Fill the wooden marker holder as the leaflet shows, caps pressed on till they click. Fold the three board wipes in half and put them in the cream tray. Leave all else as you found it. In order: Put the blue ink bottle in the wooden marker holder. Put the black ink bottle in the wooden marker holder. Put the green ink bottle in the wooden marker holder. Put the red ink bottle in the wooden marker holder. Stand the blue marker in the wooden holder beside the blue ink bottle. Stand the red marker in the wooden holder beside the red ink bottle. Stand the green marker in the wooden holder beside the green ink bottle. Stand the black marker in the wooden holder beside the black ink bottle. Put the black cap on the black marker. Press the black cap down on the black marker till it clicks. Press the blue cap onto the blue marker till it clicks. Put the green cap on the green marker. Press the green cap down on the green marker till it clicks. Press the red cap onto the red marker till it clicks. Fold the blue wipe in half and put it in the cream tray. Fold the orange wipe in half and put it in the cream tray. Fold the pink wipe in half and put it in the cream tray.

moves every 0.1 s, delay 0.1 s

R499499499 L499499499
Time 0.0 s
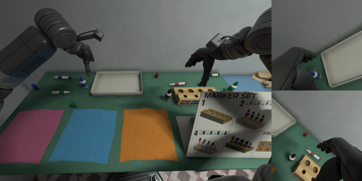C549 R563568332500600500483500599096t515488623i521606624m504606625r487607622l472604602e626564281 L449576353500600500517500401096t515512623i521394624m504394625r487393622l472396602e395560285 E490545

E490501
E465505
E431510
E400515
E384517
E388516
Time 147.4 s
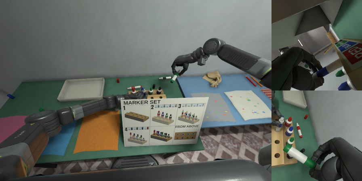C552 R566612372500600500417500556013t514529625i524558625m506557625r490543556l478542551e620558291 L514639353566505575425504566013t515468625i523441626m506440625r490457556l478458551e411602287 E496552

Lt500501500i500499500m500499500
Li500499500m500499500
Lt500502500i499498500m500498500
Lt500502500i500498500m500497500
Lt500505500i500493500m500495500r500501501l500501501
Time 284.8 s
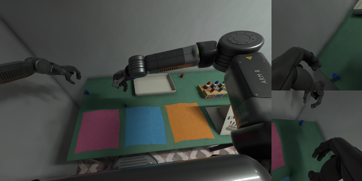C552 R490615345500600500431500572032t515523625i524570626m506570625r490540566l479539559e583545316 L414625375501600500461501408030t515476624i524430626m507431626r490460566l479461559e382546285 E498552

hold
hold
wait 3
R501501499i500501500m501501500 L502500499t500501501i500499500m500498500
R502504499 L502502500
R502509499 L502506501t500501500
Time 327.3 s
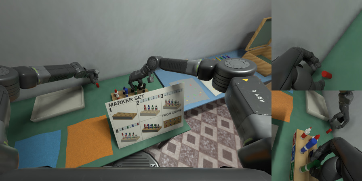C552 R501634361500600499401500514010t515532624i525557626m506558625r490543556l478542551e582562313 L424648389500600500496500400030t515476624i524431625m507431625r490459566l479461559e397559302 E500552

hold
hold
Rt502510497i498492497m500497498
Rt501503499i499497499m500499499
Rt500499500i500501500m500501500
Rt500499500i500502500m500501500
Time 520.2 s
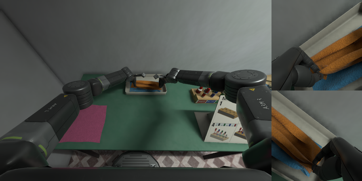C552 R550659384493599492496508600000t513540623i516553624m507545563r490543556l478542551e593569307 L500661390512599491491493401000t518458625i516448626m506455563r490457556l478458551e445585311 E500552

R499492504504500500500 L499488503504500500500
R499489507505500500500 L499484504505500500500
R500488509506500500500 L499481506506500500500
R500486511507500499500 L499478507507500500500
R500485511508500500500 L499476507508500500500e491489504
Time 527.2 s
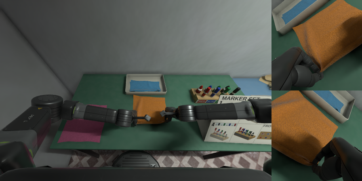C552 R550662316492597476496524597000t513541623i516553624m507545563r490543556l478542551e620569284 L500662311512596476491476403000t518458625i516448626m506455563r490457556l478458551e414593300 E500552

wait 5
R499499499t504510496i502490496r499500501 L500500499t499486494i503515494m500500501r500500501l500500501
Rt503494500i500506500m500500502r500498503l501499503 Lt497504499i500497499m500501505r500501502
R499499498t502476502i499523502m499499508r500499505l501497505 Lt496524501i498476501m500502508r500502505l501502504
Rt502471501i498529501m499499510r500498506l500498504 L499499499t496531500i497471499m500500506r500503509l501503507
Rt500475501i498525501l500499503 Lt498529500i498472499m500500504
Ri499512499m500500504r500500502l500500502 Lt500515499i500487499m500500502
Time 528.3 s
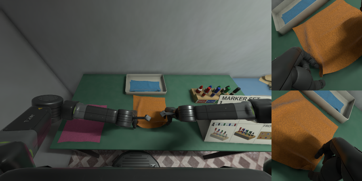C552 R550662316492597476496524597032t515515625i515580626m506543572r490541562l478539556e621569284 L500663311512596475491476403032t515485625i515421626m506456570r490460564l479461557e414593300 E500552

Rm500500502r500500502 Lm500500504r500500502l500500502
Rt500499500r500500502l501500502 Lt500501500
Rr500500502
Rr500500502l500500502 Lt500499500
L499499498
R499499498r500499501l500500501 L499499497
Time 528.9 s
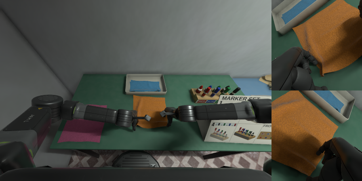C552 R550662316492597476496524597038t515510624i515584625m506543574r490541565l479539559e621569284 L500663311512596475491476403039t515490624i515416626m506456574r490460566l479461559e414593300 E500552

R499499496 L499499496
R499498494 L499499495
R499498493 L499498494
R499498493 L499498493
R499499493 L499499493
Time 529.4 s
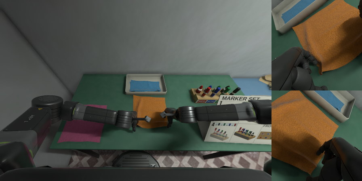C552 R550662314492597476496524597038t515510624i515584625m506543574r490540566l479539559e621569283 L500662309512596475491476403039t515490624i515416626m506456574r490460566l479461559e414594300 E500552

R500499493 L499499493
R500499492 L499499493
R499498492 L498499493
R499498492 L498499492
R499498493 L498499493
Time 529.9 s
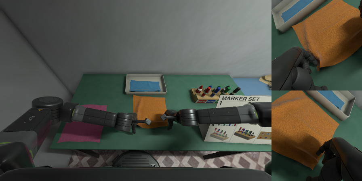C552 R550662311492597476496524597038t515510624i515584625m506543574r490540566l479539559e622570282 L500662306512596476491476403039t515490624i515416626m506456574r490460566l479461559e414595299 E500552

R499499493 L499499493
R499499493 L499499493
R499499493 L499498493
R499499493 L499498494
R499499494 L499499495
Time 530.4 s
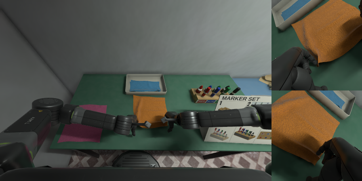C552 R550661308492597476496524597038t515510624i515584625m506543574r490540566l479539559e623571280 L500662303512596476491477403039t515490624i515416626m506456574r490460566l479461559e414596298 E500552

R500499495 L499499495
R500499496 L499499496e500498501
hold
hold
R499499499i500499500
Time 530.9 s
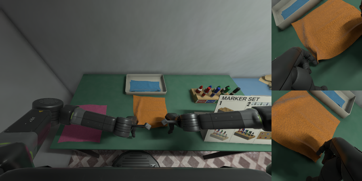C552 R550662306492597476496524597038t515510624i515584625m506543574r490540566l479539559e623571280 L500662301512596476491476403039t515490624i515416626m506456574r490460566l479461559e414596298 E500552

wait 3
R499498500 L499498499
R499496500501500500500 L499496499501500500500
R500493500 L498493499
R500491500502500500500 L497491500502500499500
R500488501503500500500 L497488501503500499500
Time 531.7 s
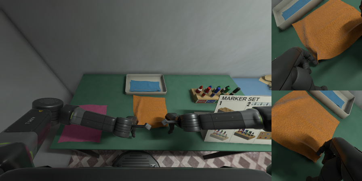C552 R550660306492597477496523597038t515510624i515583625m506543574r490540566l479539559e624570279 L499660301512596476491477403039t515490624i515416626m506456574r490460566l479461559e413595298 E500552

R500487502504500500500 L497486502504500500500
R500487504504500499500e502493500 L497486506504500500500
R500489507504500499500 L498489509503500500500
R499492510503500500500 L499493514503500500500
R499496513503500500500 L500496517504500500500
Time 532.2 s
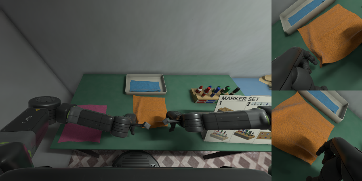C552 R551655308493598483496517599038t515510624i515583625m506543574r490540566l479539559e625568278 L498655304512598482491483402039t515490624i515416626m506456574r490460566l479461559e412593299 E500552

R499497514504500500500 L500497519504500500500e501493505
R499497514504500500500 L500497519504500500500e501493506
R500497514504500500500 L500497519504500500500
R500497515504500500500 L501497519504500500500
R499497514504500500500 L501497519504500500500
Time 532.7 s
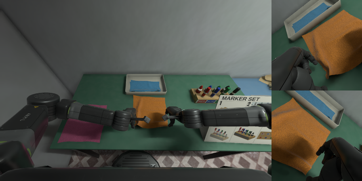C552 R551654315493599489496511599038t515510624i515583625m506543574r490540566l479539559e624568279 L499654314512599488491489401039t515490624i515416626m506456574r490460566l479461559e412590301 E500552

R499498514504500500500 L501498519504500500500
R500499514504500500500 L501499518504500500500
R500499514504500500500 L501499519504500500500
R500500514503500500500e496499506 L501501519e502495504
R500502514502500500500 L501502519503500500500e503495504
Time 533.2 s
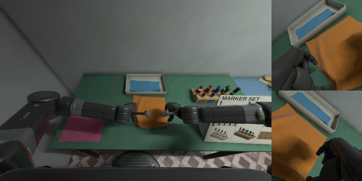C552 R551653323493600495496505600038t515510624i515583625m506543574r490540566l479539559e623568281 L500653323512599494491496401039t515490624i515416626m506456574r490460566l479461559e414589303 E500552

R500503514502500500500 L501503518
R501503514502500500500 L502503518502500499500
R501502513503500500500 L503503517502500499500
R500502512 L502503515502500500500
R500502509502500500500 L502502512502500500500
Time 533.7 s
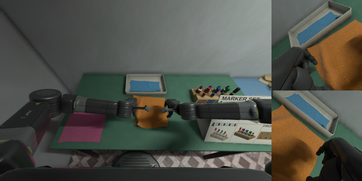C552 R552655329493600498495502600038t515510624i515583625m506543574r490540566l479539559e622568282 L501655332512599497491498400039t515490624i515416626m506456574r490460566l479461559e415588303 E500552

R500502507 L500501510
R500501505 L500501507
L500500504501500500500
R499499500
hold
